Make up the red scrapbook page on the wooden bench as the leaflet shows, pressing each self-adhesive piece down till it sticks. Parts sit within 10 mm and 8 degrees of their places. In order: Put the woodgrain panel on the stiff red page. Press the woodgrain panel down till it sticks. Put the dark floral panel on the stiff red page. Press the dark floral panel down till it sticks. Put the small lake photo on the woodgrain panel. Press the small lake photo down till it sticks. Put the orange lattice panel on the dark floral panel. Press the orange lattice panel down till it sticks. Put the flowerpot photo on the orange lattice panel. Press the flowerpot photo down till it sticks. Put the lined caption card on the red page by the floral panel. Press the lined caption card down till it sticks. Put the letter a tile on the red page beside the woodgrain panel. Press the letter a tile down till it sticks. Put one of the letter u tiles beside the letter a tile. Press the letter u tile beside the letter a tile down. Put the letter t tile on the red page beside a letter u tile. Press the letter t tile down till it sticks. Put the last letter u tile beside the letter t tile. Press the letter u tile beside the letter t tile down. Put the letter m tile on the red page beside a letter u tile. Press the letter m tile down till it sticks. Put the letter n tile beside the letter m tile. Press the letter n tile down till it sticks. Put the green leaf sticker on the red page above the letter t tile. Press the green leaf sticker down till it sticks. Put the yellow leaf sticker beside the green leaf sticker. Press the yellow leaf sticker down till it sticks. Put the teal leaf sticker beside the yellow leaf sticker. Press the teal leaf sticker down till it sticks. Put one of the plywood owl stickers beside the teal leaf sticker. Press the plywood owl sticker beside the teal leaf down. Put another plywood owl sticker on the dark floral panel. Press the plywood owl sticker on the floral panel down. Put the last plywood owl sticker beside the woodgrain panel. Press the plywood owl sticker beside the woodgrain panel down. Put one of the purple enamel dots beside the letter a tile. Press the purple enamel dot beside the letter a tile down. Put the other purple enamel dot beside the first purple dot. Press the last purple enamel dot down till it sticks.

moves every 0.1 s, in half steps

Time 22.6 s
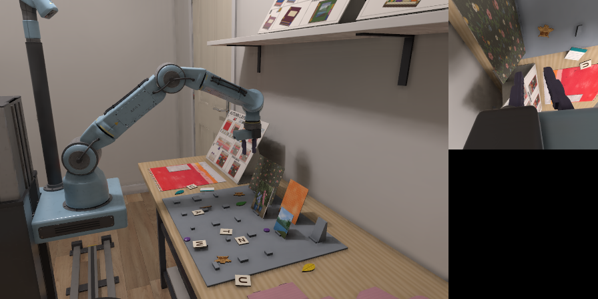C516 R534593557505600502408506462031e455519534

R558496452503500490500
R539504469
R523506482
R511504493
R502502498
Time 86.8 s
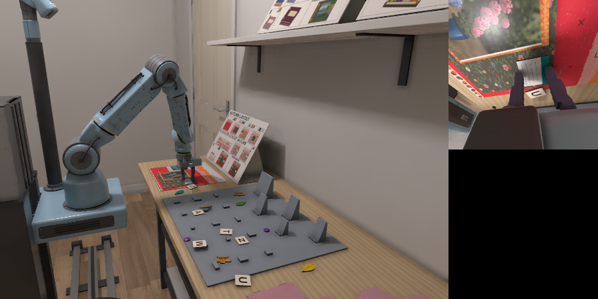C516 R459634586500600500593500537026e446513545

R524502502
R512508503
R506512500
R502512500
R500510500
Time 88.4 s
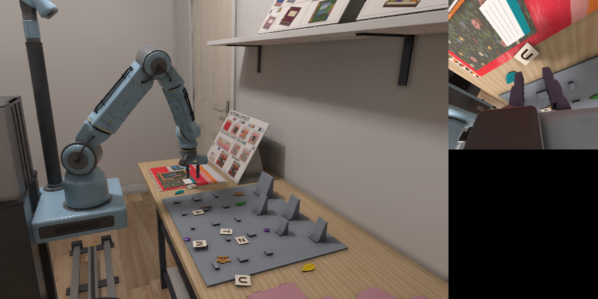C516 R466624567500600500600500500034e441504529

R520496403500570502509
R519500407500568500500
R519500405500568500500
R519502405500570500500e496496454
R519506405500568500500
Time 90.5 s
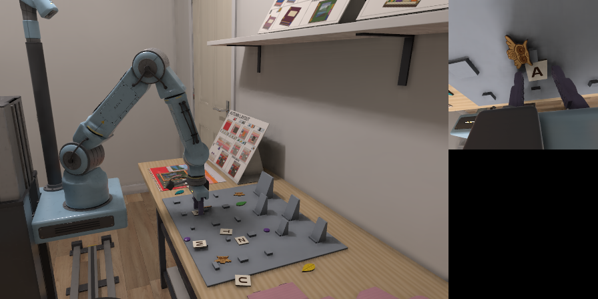C516 R478634515500600500538500408043e445507506

R500516500
R500508500
hold
hold
R500500498500500500497
R500498498500500500490
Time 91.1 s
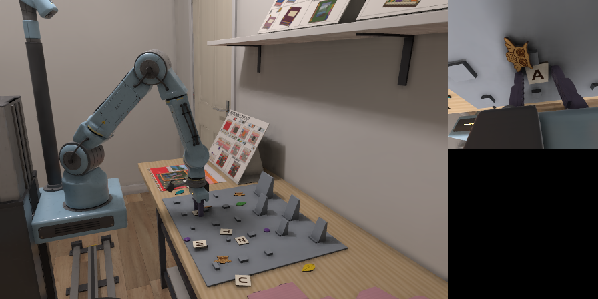C516 R478635515500600500538500408040e447508507

R500498498500500500482
R502498496
R502500496
hold
hold
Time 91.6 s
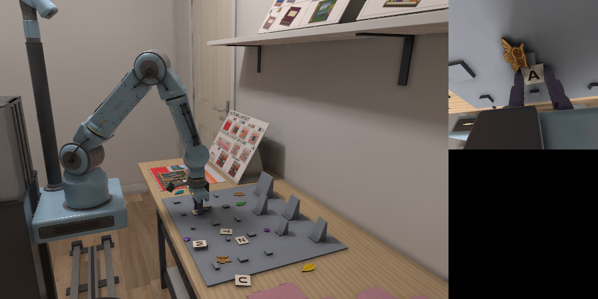C516 R478635514500600500538500408031e447508506

R500488500
R500476502
R499462518
R497454540
R492456572
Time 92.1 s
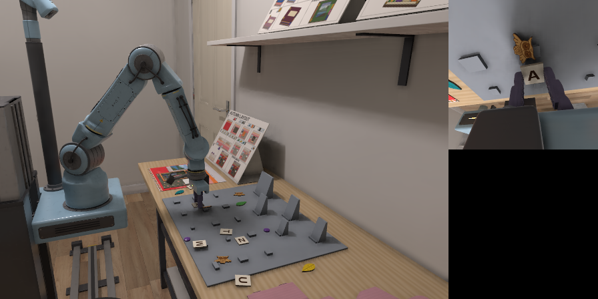C516 R478627518500600500538500408031e441503508

R490464600
R491474618
R490482624
R490488628
R490492628500500500500
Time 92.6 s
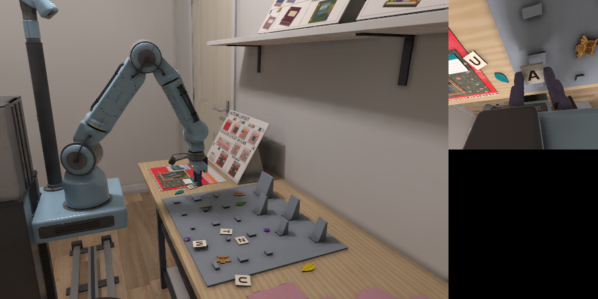C516 R475620549500600500538500408031e437500526

R490494630e501512568
R490498628
R490500628
R488502627
R488502629
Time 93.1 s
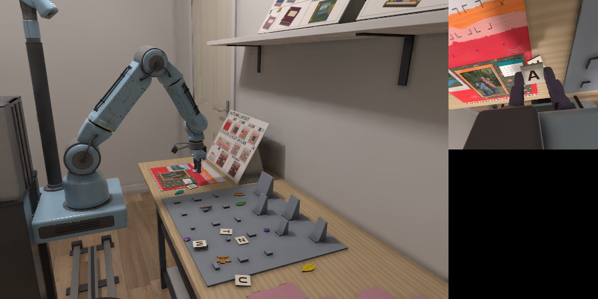C516 R472620584500600500538500408031e437505546

R490504630
R490508630
R490510626
R490510628
R490512630
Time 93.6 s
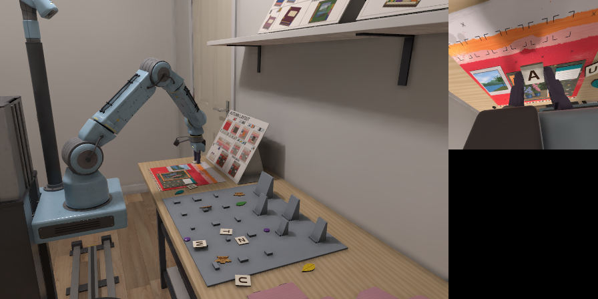C516 R468622619500600500538500408031e436516567

R488514625
R489516617
R492516600
R494516578
R496514552
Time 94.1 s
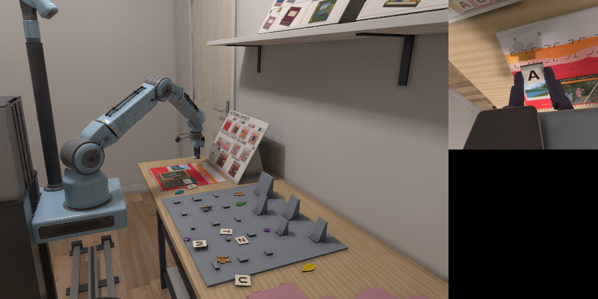C516 R465626648499600500538500408031e434533586

R498514530
R501508512
hold
R500500500
hold
R500502500
R500508498
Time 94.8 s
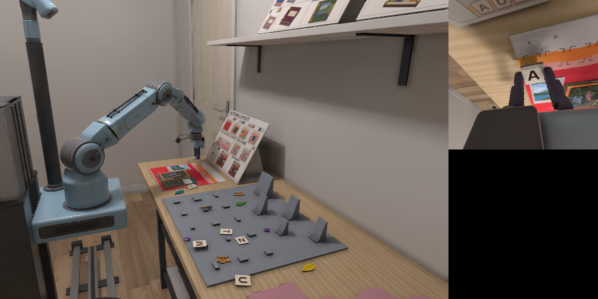C516 R465628653500600500538501408031e433536588

R500518496500502500500
R500530496e510514501
R500536496500502500500e512518503
R502530498e506516504
R500518500500502500510e502510504
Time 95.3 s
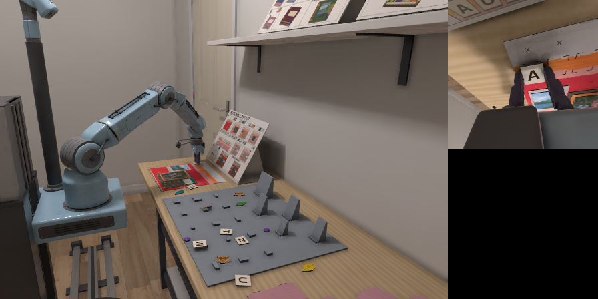C516 R465635652499600500537501407031e435540589

R500508500500500498507e502504502
hold
hold
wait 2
R498498502
hold
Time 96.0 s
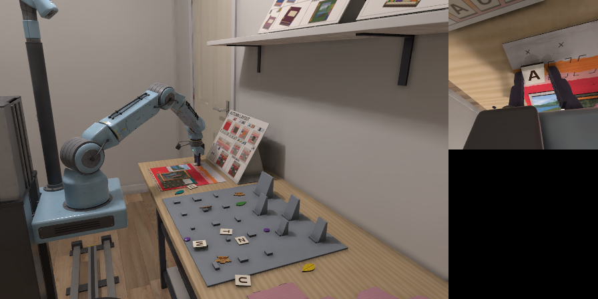C516 R465636652500600500537500407038e435540589

hold
hold
R502494500
R502488498500500500462
R505488486
R506494476
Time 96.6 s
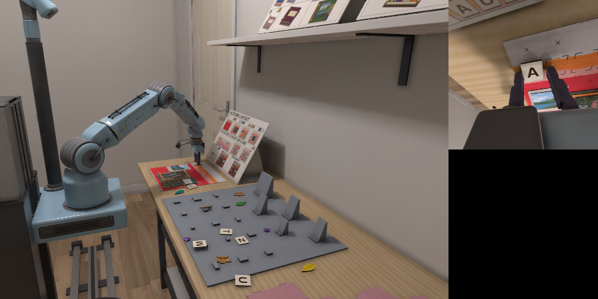C516 R465634651500600500537500407030e435539588

R506504480
R503510490
R502512498
R500510498
R500510500
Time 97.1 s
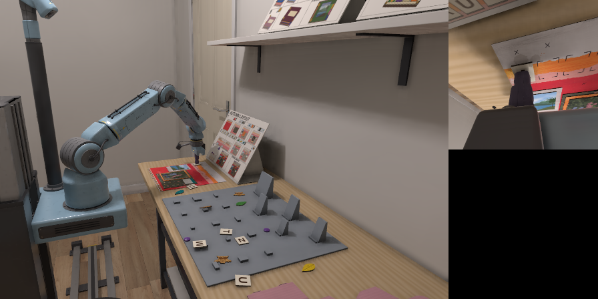C516 R466635648500600501537501407000e436538587

hold
hold
R500500498498500502510
R500486498
R501468490500504500500
R502454476500508498514
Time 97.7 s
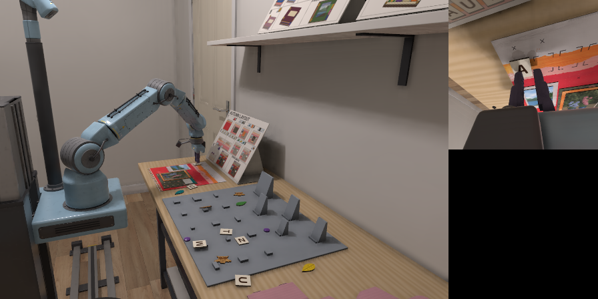C516 R466631646500600500535500406018e436536586

R506458448502520500500
R508466422502534502515
R510474396502550502500
R507484386502560502521
R509492380502566502500
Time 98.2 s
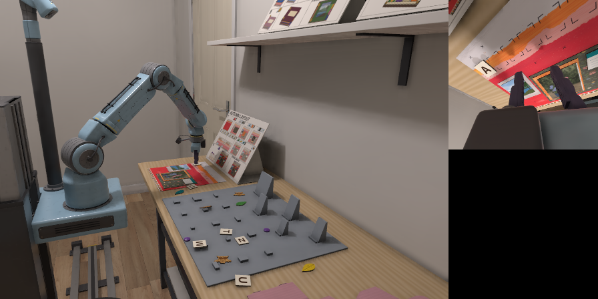C516 R469623622499600502493502400046e434519572

R511496379502570502507
R509502380502570504500
R509506378502570504500
R511508385502562504500
R508510392502554504500
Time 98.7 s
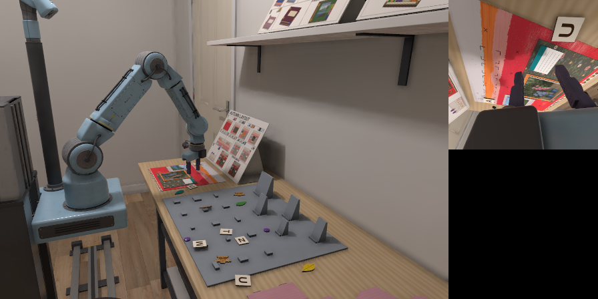C516 R472624589498600506436503424048e434508557

R507512410502542504500
R505514430500530502500
R504514454500516502500
R502512474
R501506488
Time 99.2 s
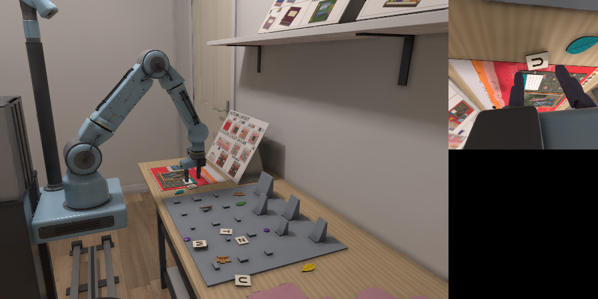C516 R473628575498600507422502437048e437507550

hold
R500500500
hold
hold
hold
R498510502500502500500
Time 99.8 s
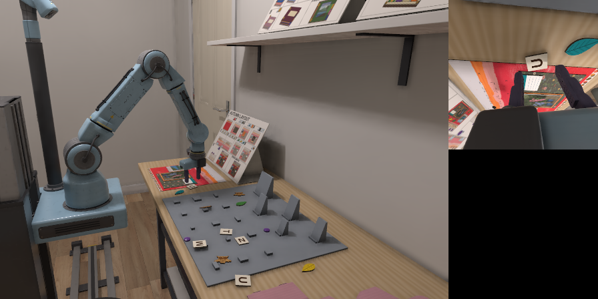C516 R473628575498600506422502437048e437507549

R496522504502502502500
R496530504
R498534502
R498528502
R500520502
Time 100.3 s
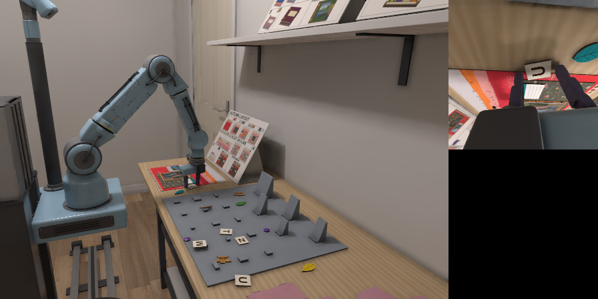C516 R472635576497600507422502438048e442512551

hold
hold
R500500500
R498498500500500500479
R498498498
R498498498
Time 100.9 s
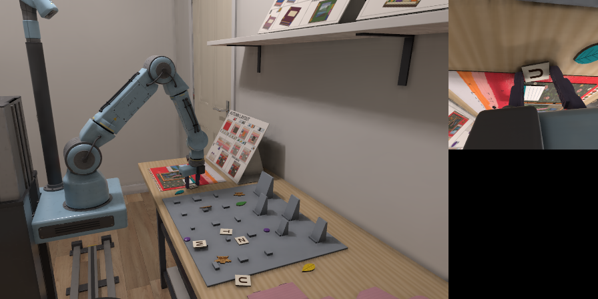C516 R472636576497600507422502438038e442512552

R498500498
R498500498
hold
hold
hold
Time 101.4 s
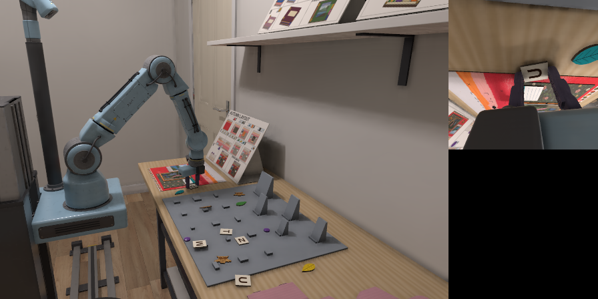C516 R472636575497600507422502438037e442512551

R500490500
R500478502
R501462514500502500500e478478494
R503454534498504500500e469478506
R505456567498508500500
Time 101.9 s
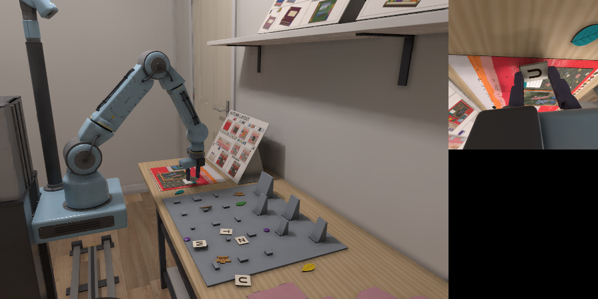C516 R472627580497600507420502440037e437508551

R505466595496512500500
R507478613496514498500
R506488623496516498500
R508498627494518498500
R508504627494518498500
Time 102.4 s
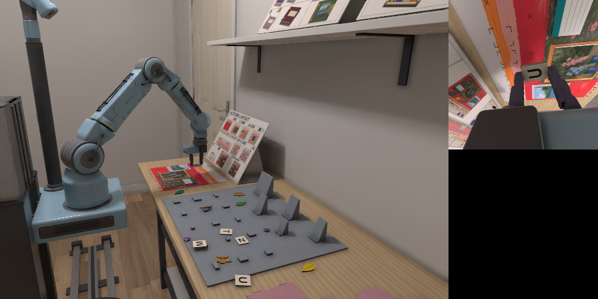C516 R474623612499600502412500452037e430514570

R506508623496516498500
R507512615498514498500
R506516597498510498500
R504516575498508498500
R504514550
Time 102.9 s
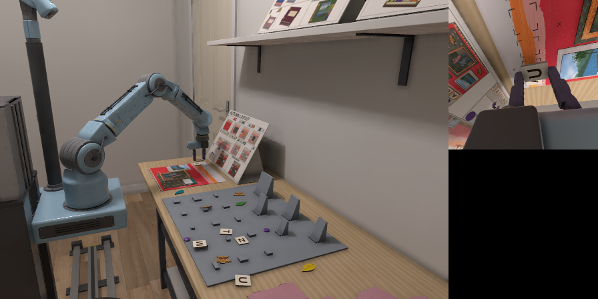C516 R475626638500600500408500462037e427530588

R502512528
R501508510
hold
hold
hold
R498508500
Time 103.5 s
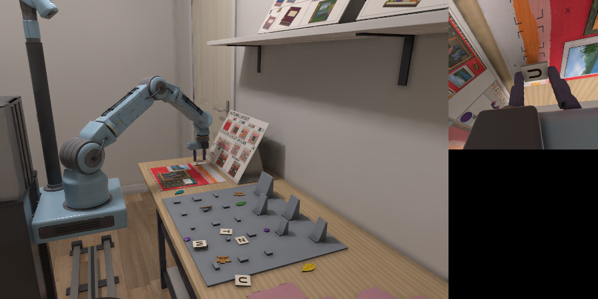C516 R475628641500600500408500462037e427533590

R496518502500498500500
R494530502
R494534500500498500500
R496528500
R498518500500498500510
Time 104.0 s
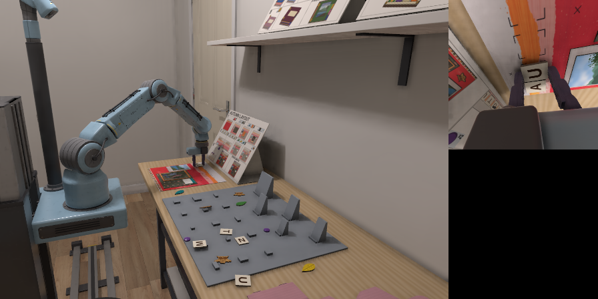C516 R474635641500600500408500460037e428536592

R500508500500500500507
R500502500
hold
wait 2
R502498500
hold
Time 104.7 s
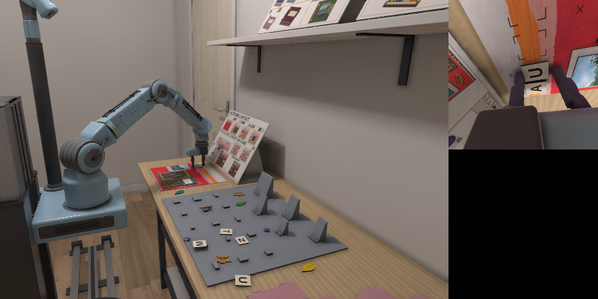C516 R474636641500600500408500461044e428537592

hold
hold
R500494500
R496488500500500500460
R485488493500500500460
R475496488500500500460
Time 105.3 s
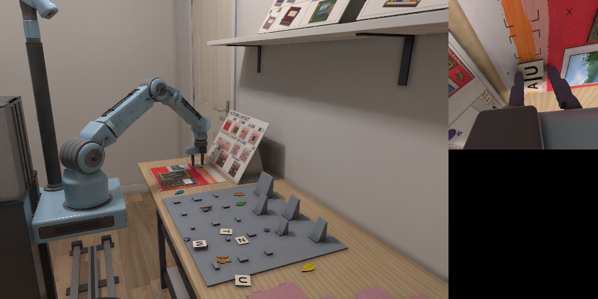C516 R472634640500600500408500461032e427535592

R481504490500500500463
R490510495
R496514498
R498512500
hold
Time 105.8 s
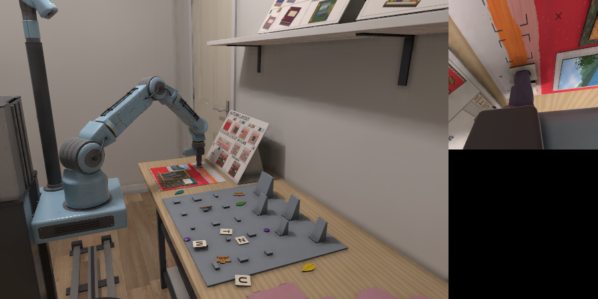C516 R470635639500600500408501461000e426533592

hold
R500500500500498502504
R500488498500500502510
R503468490500500500500
R506454478
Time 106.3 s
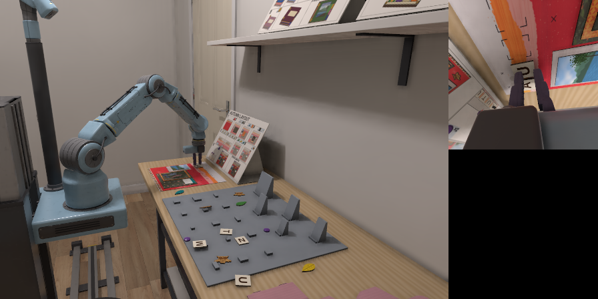C516 R470631637500600500408500460016e425531590

R512454451500502500500e505452460
R518460423500504500500
R524468400500506500500
R527476388500508500507
R529482384500510500500
